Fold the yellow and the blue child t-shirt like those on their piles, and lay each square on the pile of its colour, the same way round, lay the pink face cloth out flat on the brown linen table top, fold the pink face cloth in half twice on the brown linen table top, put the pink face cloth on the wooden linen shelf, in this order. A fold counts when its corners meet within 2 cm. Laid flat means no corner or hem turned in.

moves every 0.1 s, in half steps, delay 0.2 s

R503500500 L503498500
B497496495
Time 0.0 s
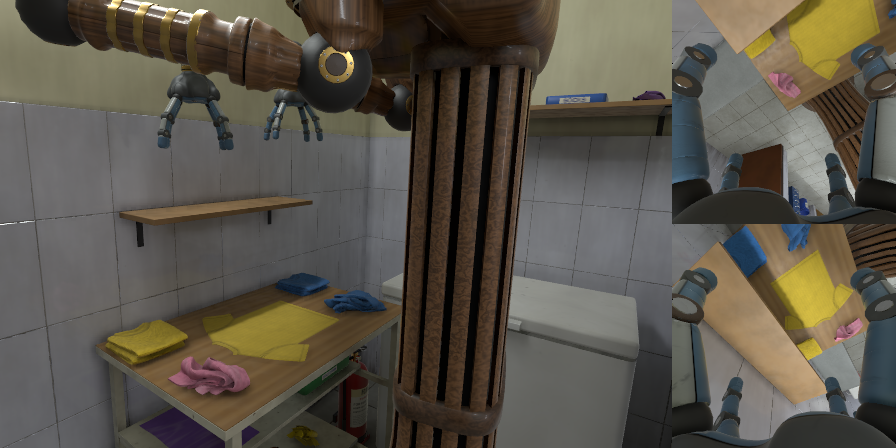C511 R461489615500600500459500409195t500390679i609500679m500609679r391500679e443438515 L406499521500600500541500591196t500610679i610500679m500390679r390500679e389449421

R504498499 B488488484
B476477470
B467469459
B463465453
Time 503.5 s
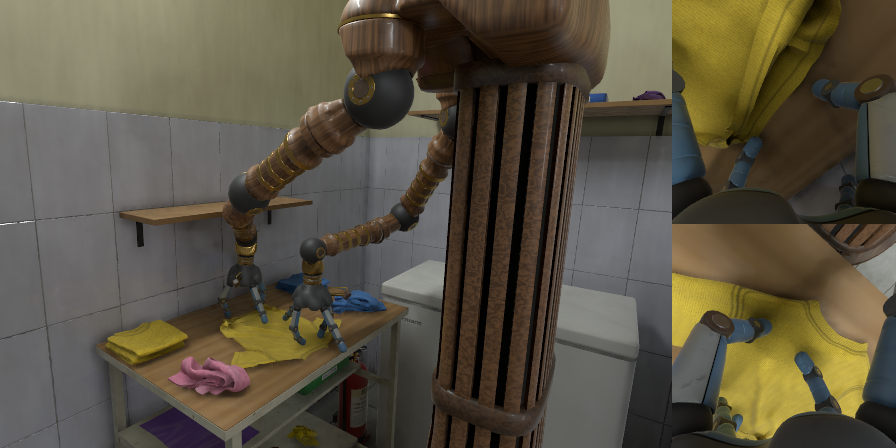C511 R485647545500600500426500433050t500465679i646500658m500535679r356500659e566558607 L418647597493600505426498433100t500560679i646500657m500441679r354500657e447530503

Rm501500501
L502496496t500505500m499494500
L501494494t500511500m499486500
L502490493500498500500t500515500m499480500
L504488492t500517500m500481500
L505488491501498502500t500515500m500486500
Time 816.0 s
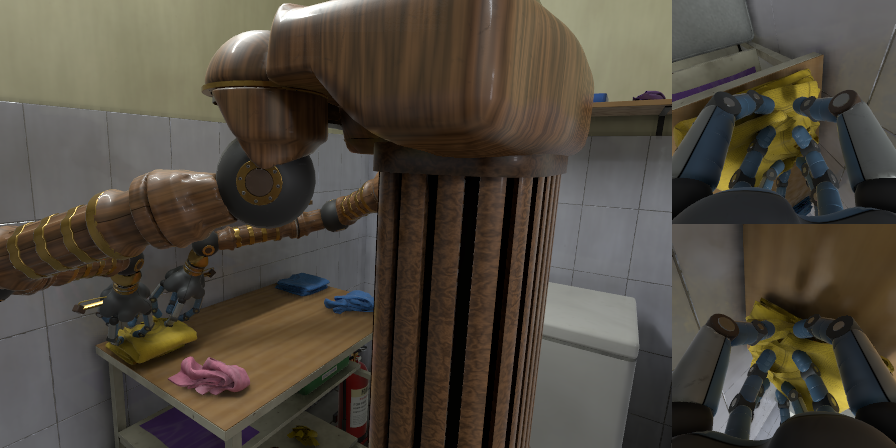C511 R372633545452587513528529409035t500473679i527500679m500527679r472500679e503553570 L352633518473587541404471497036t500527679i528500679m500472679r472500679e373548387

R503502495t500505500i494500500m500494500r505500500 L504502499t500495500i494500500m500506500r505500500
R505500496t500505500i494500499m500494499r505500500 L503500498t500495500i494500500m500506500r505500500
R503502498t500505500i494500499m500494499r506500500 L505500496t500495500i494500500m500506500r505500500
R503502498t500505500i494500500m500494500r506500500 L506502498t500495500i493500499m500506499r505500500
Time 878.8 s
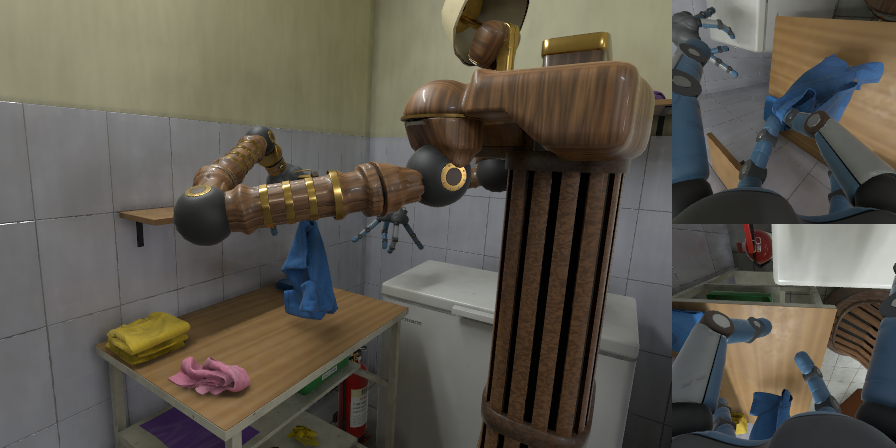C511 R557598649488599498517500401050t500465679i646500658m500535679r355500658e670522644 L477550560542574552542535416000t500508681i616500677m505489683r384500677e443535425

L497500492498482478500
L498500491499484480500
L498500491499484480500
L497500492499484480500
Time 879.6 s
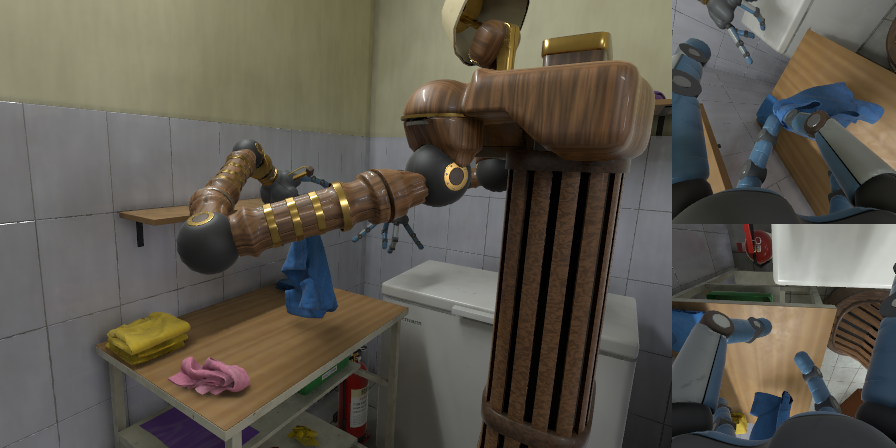C511 R557598649488599498517500401050t500465679i646500658m500535679r355500658e670522644 L476550558548562562570516430000t500508681i616500677m505489683r384500677e448545417

L498500494499488486500
L498500494499490486500
L501500494500490487500e507508489
L501500494500490490500
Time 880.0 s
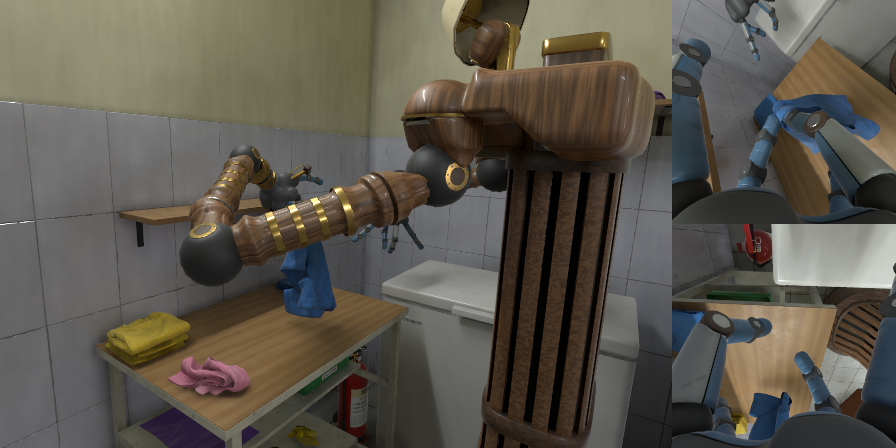C511 R557598649488599498517500401050t500465679i646500658m500535679r355500658e670522644 L475550558549556566578506437000t500508681i616500677m506489683r384500677e450549414

hold
L500498497500498497500
hold
hold
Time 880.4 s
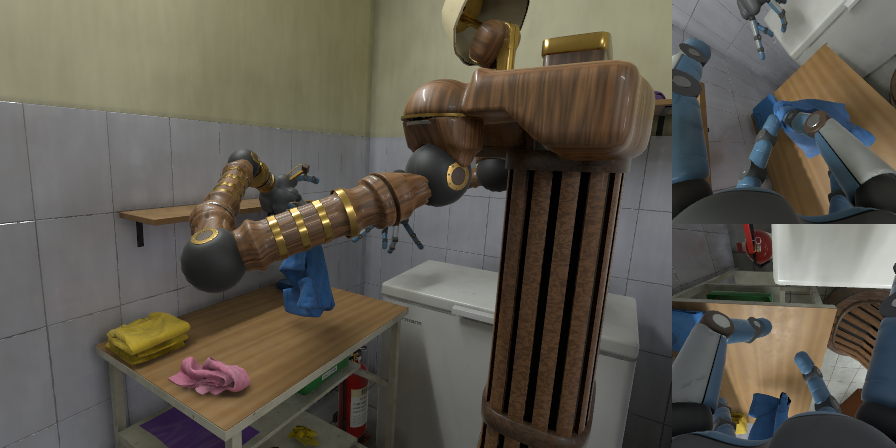C511 R557598649488599498517500401050t500465679i646500658m500535679r355500658e670522644 L475550557549553569581501442000t500508681i616500677m506489683r384500677e451550412

L502498496
hold
hold
hold
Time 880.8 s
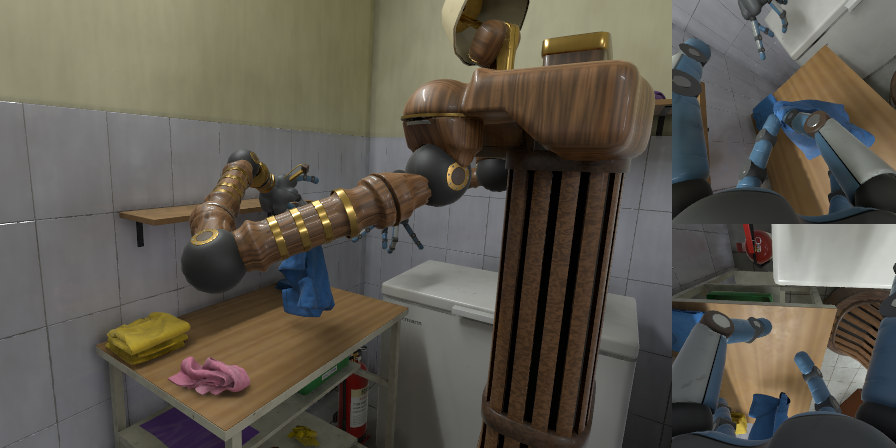C511 R557598649488599498517500401050t500465679i646500658m500535679r355500658e670522644 L475550557549553569582500442000t500508681i616500677m506489683r384500677e451550412

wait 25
Rm500499500
R499490493499498506500t500505500m500495500 L500498497500496500500
R497482490498498514500 L502498499500490500500
R494478487496498518500t500505500m500495500 L502498499500486500500
R492476483498496520500t500502499m500497499 L502498499501484502500
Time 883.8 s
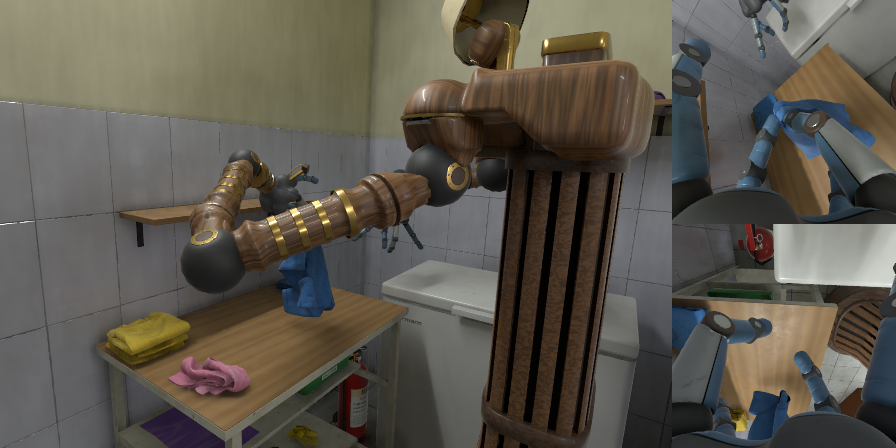C511 R556596648483599497518500402043t500469679i646500658m500531679r355500659e673523643 L475550558547553571583500445000t500508681i616500677m506488683r384500677e451549411

R489474480496496521500t500505498i498500502m500493497r501500501 L500500500501484502500
R488472479496496524500t500501500i500500499m500498500r499500499 L500500503500484500500
R486472476497494525500t500503499i499500501m500495498r501500500 L498498504500480500500
R482472471495494527500t500505498i496500503m500493497r504500503 L501496504500480500500
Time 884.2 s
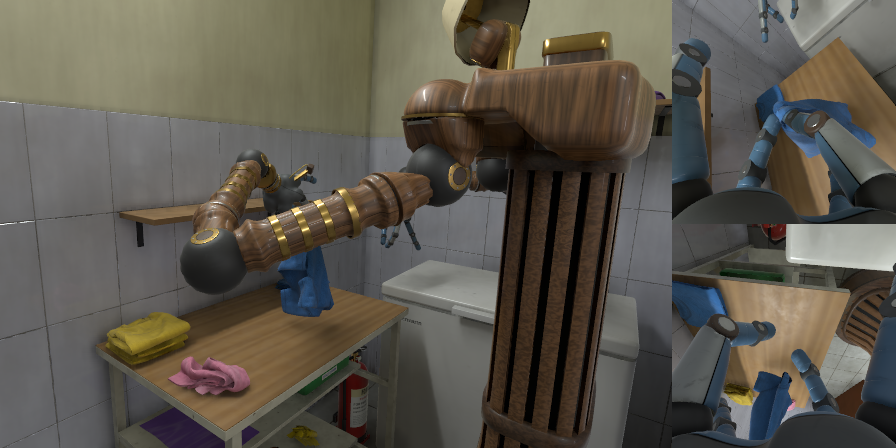C511 R554590645468595494520500402033t500473678i644500659m500526677r355500659e680529638 L475550559537554576590500456000t500508681i616500677m506488683r384500677e452548407

R480470468494494528500t500499500i503500497m500500501r498500498 L501498504500478500500e498484488
R478470466495494529500t500501500i502500498m500498500r497500497 L502500506502478499500
R476470466495494529500t500496502i504500496m500506503r497500497e519550472 L503498508503478500500
R473470463494494531500i502500498r497500497e513554472 L502498509501476502500
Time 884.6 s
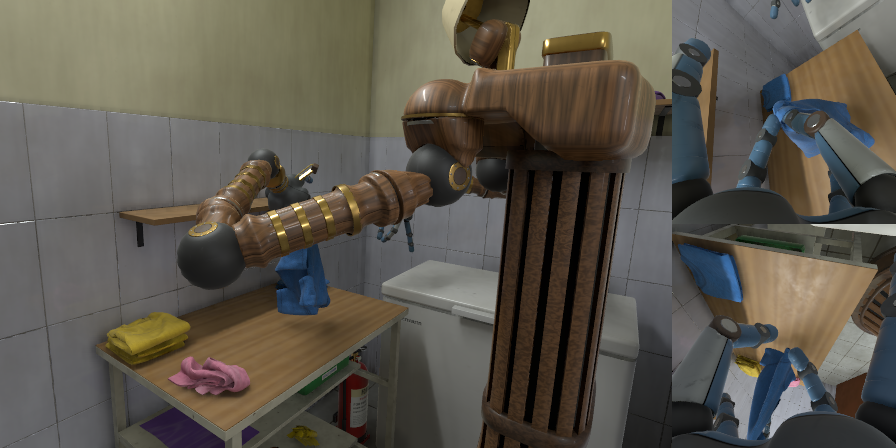C511 R548584638450586489525502403030t500474677i644500659m500524677r360500663e686538632 L474550561525554581596500471000t500507681i616500677m506488683r384500677e452545405

R471470460495494532500r493500494e511562469 L500500510500476500500
R468470456495494532500e507568467 L502500512500476500500
R467470455493494533500r491500492e498570466 L503498513501476502500
R464472455493494533500r496500497e494572467 L503498513501474502500
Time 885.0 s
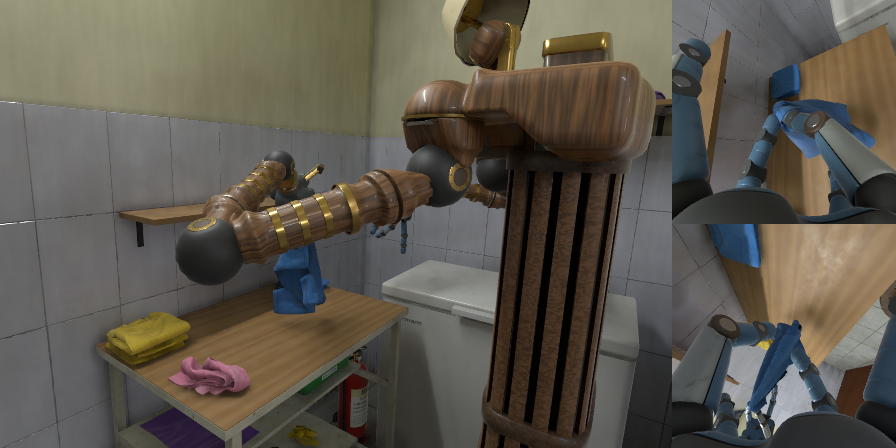C511 R541577629432572483529504404036t500472678i645500658m500527679r358500661e689551625 L474550564510554584599500488000t500507680i616500677m506488683r384500677e451544407

R463474453495494532500e488574466 L503498513500474500500
R462474451495494532500e483574465 L501498514500476500500
R462474451495494532500e479574463 L502498516501476502500
R460474453495494532500e473572465 L502498516501476502500
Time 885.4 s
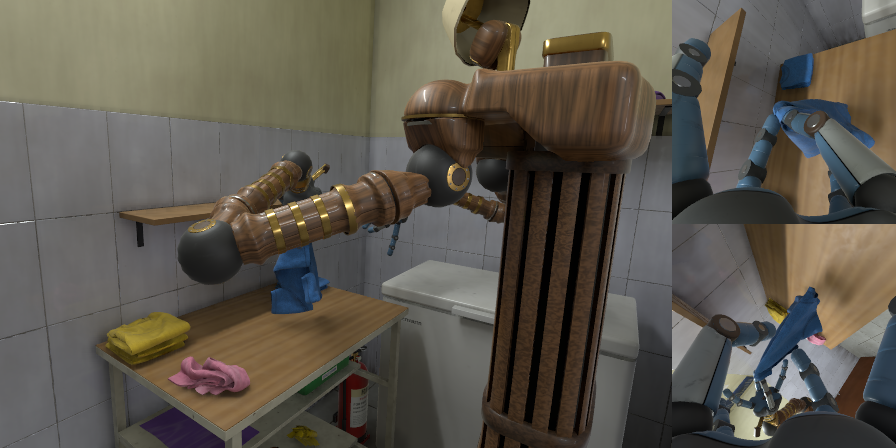C511 R532570619418552476532508406036t500472679i645500658m500528679r354500658e687566617 L473550567494554584600500507000t500507680i616500677m506488683r384500677e449546414

R457476452494494531500 L502498516500476500500
R453478453494494528500 L502500516500476500500
R447480453495494527500 L504498518501478502500e490502559
R443482453497494525500 L503498520501480502500
